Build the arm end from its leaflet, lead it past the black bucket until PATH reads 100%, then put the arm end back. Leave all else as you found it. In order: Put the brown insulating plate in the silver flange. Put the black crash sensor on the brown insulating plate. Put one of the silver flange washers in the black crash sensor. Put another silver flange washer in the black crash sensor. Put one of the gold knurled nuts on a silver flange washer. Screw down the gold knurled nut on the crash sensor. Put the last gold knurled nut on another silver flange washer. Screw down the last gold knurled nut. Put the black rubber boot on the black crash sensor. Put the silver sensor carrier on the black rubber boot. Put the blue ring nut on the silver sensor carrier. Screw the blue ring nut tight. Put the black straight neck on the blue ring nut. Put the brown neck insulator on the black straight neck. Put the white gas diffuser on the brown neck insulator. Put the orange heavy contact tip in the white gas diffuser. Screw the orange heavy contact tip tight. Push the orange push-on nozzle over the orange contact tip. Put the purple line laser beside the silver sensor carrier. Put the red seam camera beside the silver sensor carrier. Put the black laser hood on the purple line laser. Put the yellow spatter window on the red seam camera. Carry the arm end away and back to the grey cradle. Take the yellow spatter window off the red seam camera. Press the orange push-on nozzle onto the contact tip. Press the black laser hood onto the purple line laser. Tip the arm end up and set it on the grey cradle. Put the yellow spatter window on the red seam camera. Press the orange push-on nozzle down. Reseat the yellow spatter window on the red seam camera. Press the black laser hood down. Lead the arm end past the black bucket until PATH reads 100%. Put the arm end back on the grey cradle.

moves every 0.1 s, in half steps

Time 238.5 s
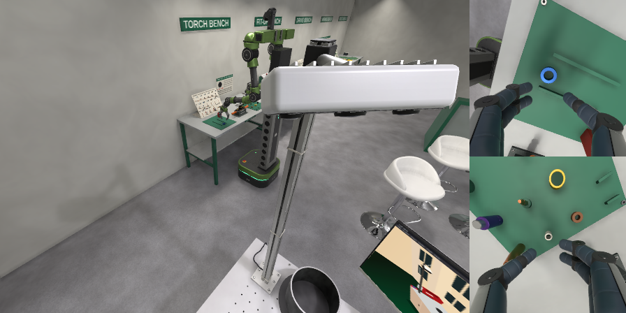C536 R546742925500600500538500408034t500474645i512526646m488525647e600665839 L471749785502600500406502534047t500533645i512468646m488469647e554663733

L487532476499498504500
L494520488
L496512492
hold
hold
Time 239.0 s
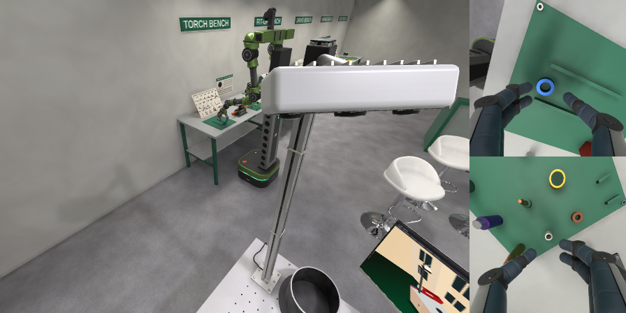C536 R546742925500600500538500408034t500474645i512526646m488525647e600665839 L469754782500600500406500533047t500533645i512468646m488469647e553663735

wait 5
L503498499
hold
hold
hold
L504518498
L506536495502498501500
L506546495
